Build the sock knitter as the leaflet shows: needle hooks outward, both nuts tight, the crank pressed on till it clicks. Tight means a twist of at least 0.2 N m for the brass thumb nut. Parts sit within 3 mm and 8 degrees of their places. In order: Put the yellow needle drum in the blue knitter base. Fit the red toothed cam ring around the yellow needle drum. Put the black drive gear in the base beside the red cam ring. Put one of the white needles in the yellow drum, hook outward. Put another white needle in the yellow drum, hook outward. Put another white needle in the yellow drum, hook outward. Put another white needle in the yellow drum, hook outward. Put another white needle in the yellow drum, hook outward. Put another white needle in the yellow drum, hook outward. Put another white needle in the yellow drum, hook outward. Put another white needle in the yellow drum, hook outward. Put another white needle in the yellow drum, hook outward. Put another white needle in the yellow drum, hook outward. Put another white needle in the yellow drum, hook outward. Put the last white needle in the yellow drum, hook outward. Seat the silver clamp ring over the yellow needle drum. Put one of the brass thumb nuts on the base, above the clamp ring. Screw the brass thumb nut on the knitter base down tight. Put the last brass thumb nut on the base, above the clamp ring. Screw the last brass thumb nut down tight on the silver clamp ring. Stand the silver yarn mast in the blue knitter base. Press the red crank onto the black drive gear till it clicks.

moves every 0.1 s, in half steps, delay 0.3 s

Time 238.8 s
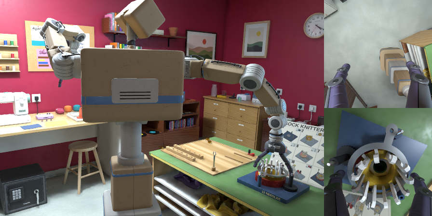C511 R638629548500600500418500557126t500417641i500582642e600519537 L372543638500600500597500525126t500575646i500426647e366471585

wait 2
Ri500496502
Rt500496498i500497502
Ri500497502
Rt500501500i500499500
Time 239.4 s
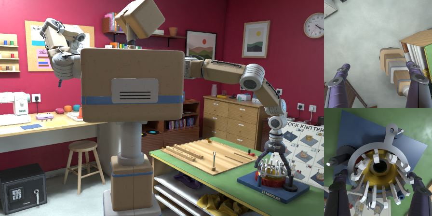C511 R638629548500600500418500557126t500425646i500578644e600519538 L372543639500600500597500525126t500575646i500426647e366471585

Rt500510504i500490504
Rt500515505i500483505
Rt500514505i500481506
Rt500514504i500480506
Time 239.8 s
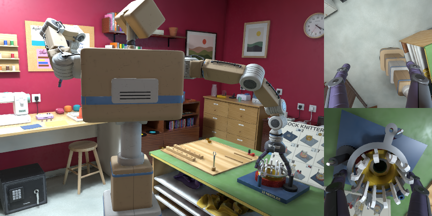C511 R638629548500600500418500557126t500424645i500575646e600519538 L372543639500600500597500525126t500575646i500426647e366471585

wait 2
R497496498499500502500
R498490499496500502500
R498486499495500504500
R498486499494500506500
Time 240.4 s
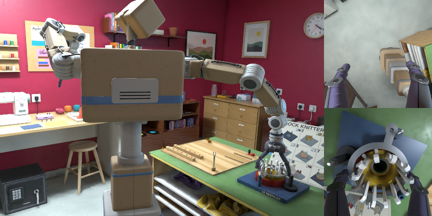C511 R638629548500600500418500557126t500426646i500574646e600519538 L372543638500600500597500525126t500575646i500426647e366471585

R498486499496502507500
R498486499497502505500
R501488498497500505500
hold
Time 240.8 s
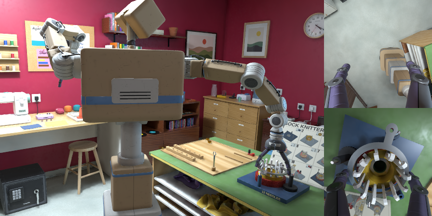C511 R638627548496600496418499557126t500426646i500574647e602517541 L372543639500600500597500525126t500575646i500426647e366471585

R498496499
hold
hold
hold
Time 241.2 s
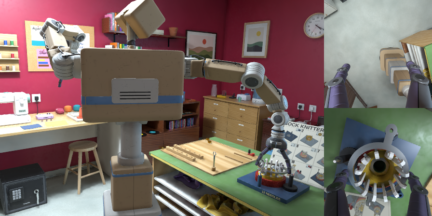C511 R638626548493600494418498557126t500426646i500574647e603517543 L372543639500600500597500525126t500575646i500426647e366471585

R498494499500502500500
R496494499500506500500
R494496501500508500500e498506496
R493496503500508500500e499510494
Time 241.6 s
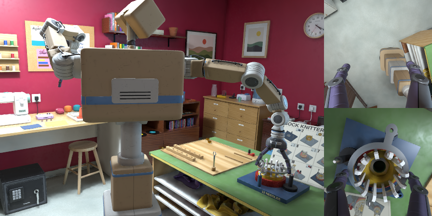C511 R638625548493600494419498558126t500426646i500574647e603517543 L372543638500600500597500525126t500575646i500426647e366471585

R496496502500508500500e500504500
R496496502500506500500e502504501
hold
hold
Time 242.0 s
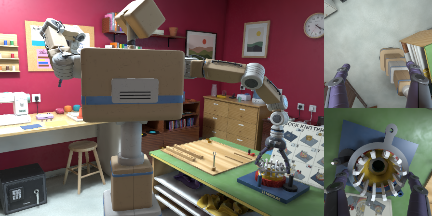C511 R637625549493600495422498563126t500426646i500574647e602518542 L372543638500600500597500525126t500575646i500426647e366471585

hold
hold
R498498496
R498498496501500498500
hold
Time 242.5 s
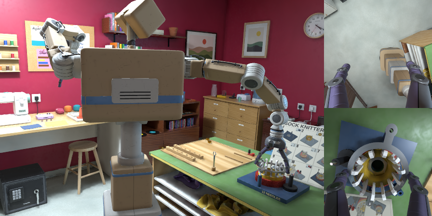C511 R637625549493600495423498564126t500426646i500574646e602518542 L372543639500600500597500525126t500575646i500426647e366471585

R499498497501500498500
R498500499502500497500
hold
R497498498501500498500
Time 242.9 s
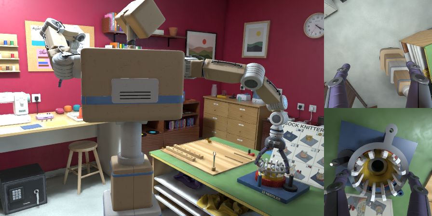C511 R637625549494600495423498564126t500426646i500574646e602518541 L372543639500600500597500525126t500575646i500426647e366471585

R498498496501500498500
R498498496502500497500
R498498496504500498500
R498498499504500498500
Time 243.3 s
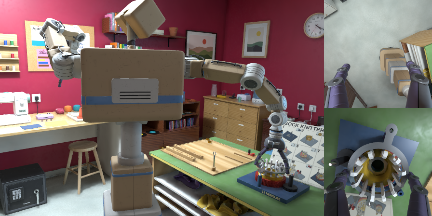C511 R637626549495600496423499564126t500426646i500574646e601518540 L372543639500600500597500525126t500575646i500426647e366471585

R498500499
R498500496501500498500
R498498496502500497500
R499498497
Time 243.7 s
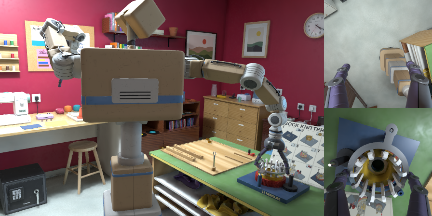C511 R637626549497600498423499563126t500426646i500574646e600518538 L372543638500600500597500525126t500575646i500426647e366471585

R498498499501500498500
R498498499501500498500
R498500499
R499502497501500498500
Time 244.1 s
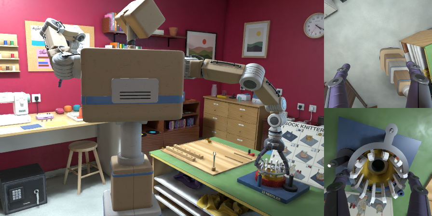C511 R637627549499600499423500563126t500426646i500574646e600518537 L372543638500600500597500525126t500575646i500426647e366471585

R499502497
R498502496
R497502498
R498502499
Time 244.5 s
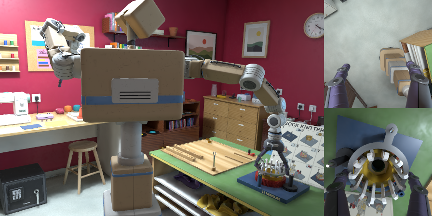C511 R637628549500600499423500564126t500426646i500574646e599519536 L372543639500600500597500525126t500575646i500426647e366471585

R498502499
hold
hold
Rt500506502i500490503
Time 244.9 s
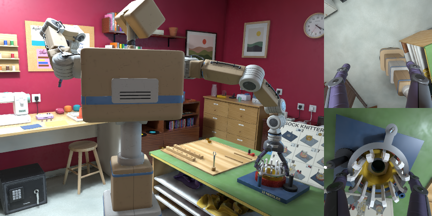C511 R637629549500600499423500564126t500426646i500574646e599520536 L372543639500600500597500525126t500575646i500426647e366471585

Rt500500501i500500501
Rt500498499i500502499
Rt500496498i500504498
Rt500493496i500506496
Ri500506496
Rt500497498i500503498
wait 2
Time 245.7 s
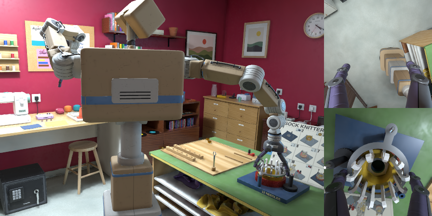C511 R637629549500600499423500563126t500420643i500579644e599520536 L372543639500600500597500525126t500575646i500426647e366471585

hold
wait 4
R499482497
R499454497
R498438496
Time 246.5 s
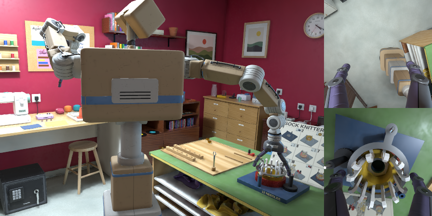C511 R637629549500600499423500564126t500418642i500581643e599520536 L372543639500600500597500525126t500575646i500426647e366471585

R498440496
R498458499
R498480499
hold
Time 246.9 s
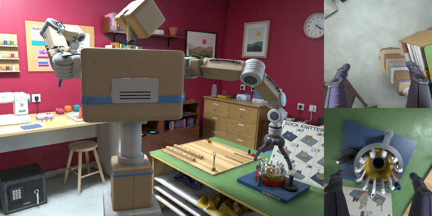C511 R637618549500600499423501563126t500418642i500581643e599511534 L372543638500600500597500525126t500575646i500426647e366471585

hold
hold
R498474506t500513504i500488504
R499456521500496500500
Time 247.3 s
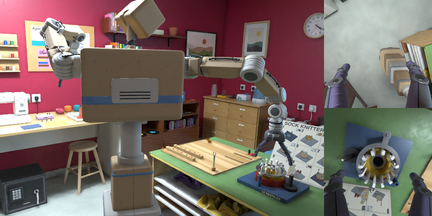C511 R637616549500600499423500564126t500418642i500581643e598509533 L372543639500600500597500525126t500575646i500426647e366471585

R497466556502490501500
R498488592502486501500t500503501i500489501
R499500612500484500500i500487501
R499506616500482500500t500502500i500488500
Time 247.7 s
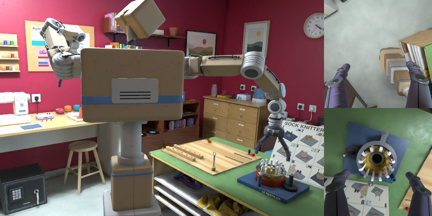C511 R637610555500600500421500561124t500430646i500571646e599505535 L372543638500600500597500525126t500575646i500426647e366471585

R498506613500482500500t500510500i500488500
R498504613501482498500t500511500i500489500
R498504613501482498500t500510500i500488500
R498506613503482499500t500508500i500488500
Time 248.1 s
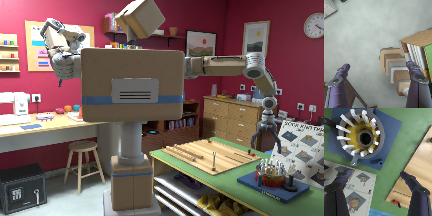C511 R637612580499600499413500550106t500434646i500557647e605507551 L372543639500600500597500525126t500575646i500426647e366471585

R500506610502482501500t500507500i500488500
R498506609500482500500t500508500i500488500
R498506602501484498500t500508500i500490500
R498508584501488498500t500509500i500495500
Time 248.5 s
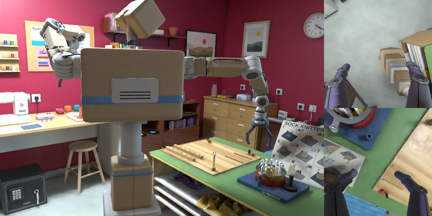C511 R637613606499600500407499538080t500446646i500543647e608511572 L372543639500600500597500525126t500575646i500426647e366471585

R498516558501490498500t500509500i500496500
R499522528t500509500
R499514509501498498500t500507500i500499500
Rt500503500i500493499
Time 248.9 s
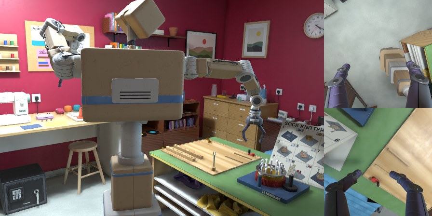C511 R637617625499600500404499528061t500457646i500534647e604516591 L372543639500600500597500525126t500575646i500426647e366471585

Rt500504500i500499500
Ri500496499
Rt500504500i500503500 B501500501
Ri500502500 B506501506
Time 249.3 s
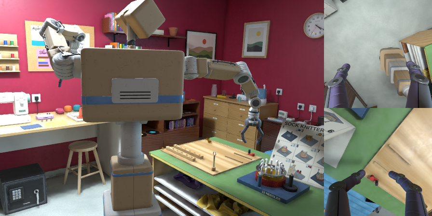C511 R637619626500600500404500527051t500463646i500530646e603517593 L372543639500600500597500525126t500575646i500426647e366471585

B514503516
B524506527
B531508535
B536509540
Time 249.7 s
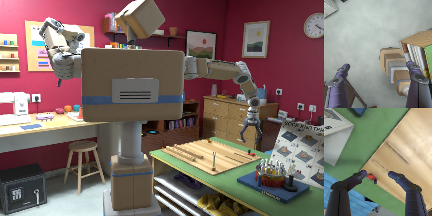C511 R634619632499600500403499525049t500467646i500532646e601517599 L369543638500600500596500527126t500575646i500426647e364471585

B535509540
B534508538
B527506530
B519504521
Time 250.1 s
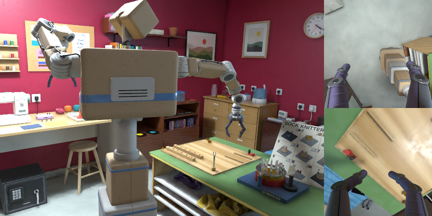C511 R614619665500600500401500513049t500467646i500532646e586517627 L350544641500600499592500538126t500575646i500426647e352471586

B510502511
B508501507
B514500512
B522499518
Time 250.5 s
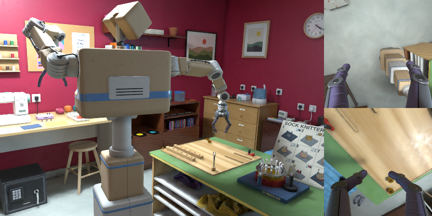C511 R603619682500600500400500507049t500467646i500532646e577517642 L341543640500600500590500544126t500575646i500426647e345471585

B525499520
B522499518
B513499511
hold
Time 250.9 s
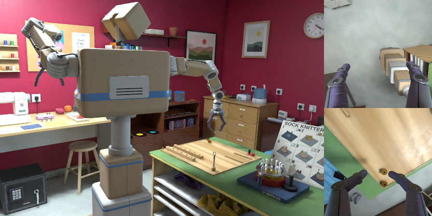C511 R594619697500600500400500502049t500467646i500532646e569517656 L334543642500600500587500549126t500575646i500426647e342471589

hold
hold
hold
hold
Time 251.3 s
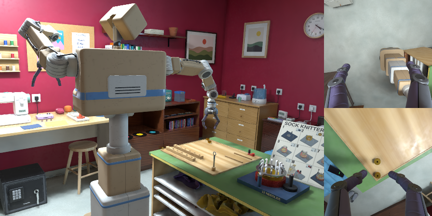C511 R590619702500600500400500500049t500467646i500532646e567517661 L332543642500600500586500550126t500575646i500426647e339470588

hold
hold
hold
hold
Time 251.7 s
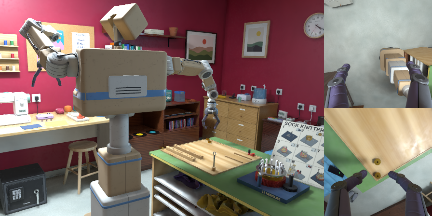C511 R590619703500600500400500500049t500467646i500532646e566517661 L331544643500600499586500550126t500575646i500426647e340471589

hold
R499502498 L499506498
R497516497e495524504 L499518496e502520506
R497532497e498542501 L500534494e503538503
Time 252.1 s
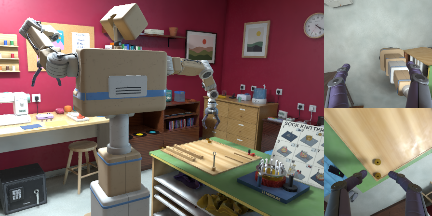C511 R590619702500600500400500500049t500467646i500532646e567517661 L331543643500600500586500550126t500575646i500426647e340471589

R499538496e498550501 L500540494e504544505
R500534497e498546501 L500536497e505542506
R500524497e498534501 L500526497e504530505
Re495518504
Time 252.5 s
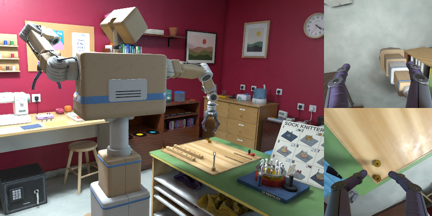C511 R590626702500600500400500500049t500467646i500532646e566524661 L331550643500600500586500550126t500575646i500426647e340478589

R499500496
hold
L499500496
hold
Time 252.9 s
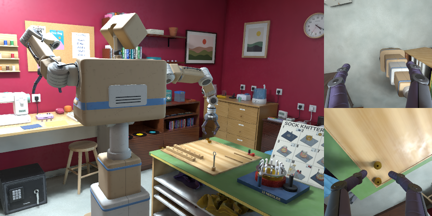C511 R590629702500600500400500500049t500467646i500532646e567528661 L331554643500600500586500550126t500575646i500426647e340481589

R497500497
R499516498
R500536497
R500546497
R500546500
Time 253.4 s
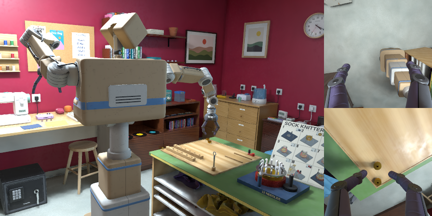C511 R590631702500600500400500500049t500467646i500532646e566529662 L331554643500600500586500550126t500575646i500426647e340481589

R500542500
R499530498
R500514497
hold
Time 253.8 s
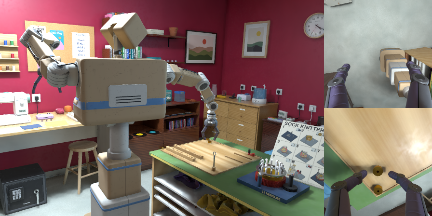C511 R590642703499600500400499500049t500467646i500532646e561538665 L331554643500600500586500550126t500575646i500426647e340481589

hold
R497496497t500501500i500499500
Rt500505500i500495500
hold
Rt500505500
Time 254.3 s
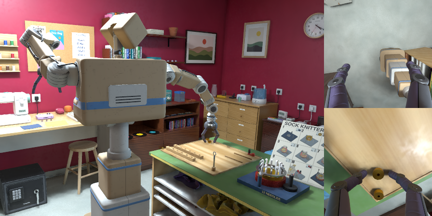C511 R590644703500600500400500500048t500467646i500532646e560540666 L331554643500600500586500550126t500575646i500426647e340481589

Rt500505500i500496500
Rt500505500i500496500
Rt500505500i500496500
Rt500505500i500496500
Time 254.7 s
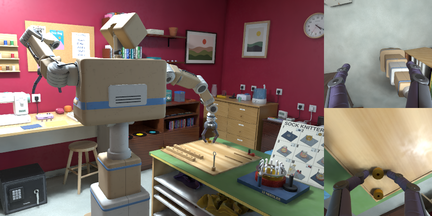C511 R590644703500600500400500500039t500472646i500527646e560540666 L331554643500600500586500550126t500575646i500426647e340481589

Rt500505500i500496500
Rt500505500i500496500
Rt500505500i500496500
Rt500501500i500500501
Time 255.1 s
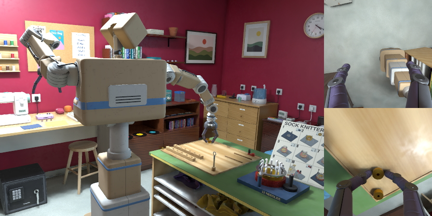C511 R590644703500600500400500500027t500479646i500522646e560540666 L331554643500600500586500550126t500575646i500426647e340481589

Rt500506497i500491497
Rt500512495i500481493
Rt500516493i500475489
Ri500477490
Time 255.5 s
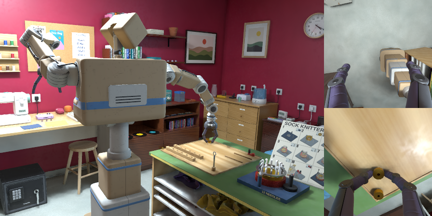C511 R590644703500600500400500500024t500481646i500521647e560540666 L331554643500600500586500550126t500575646i500426647e340481589

Rt500516494i500477491
hold
R499496496
hold
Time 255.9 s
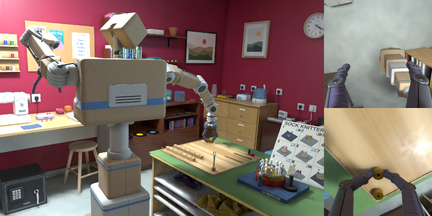C511 R590644703500600500400500500020t500482646i500519646e560540666 L331554643500600500586500550126t500575646i500426647e340481589

hold
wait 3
R489470496500494500500
R474446501500480500500
R442440513502452499500
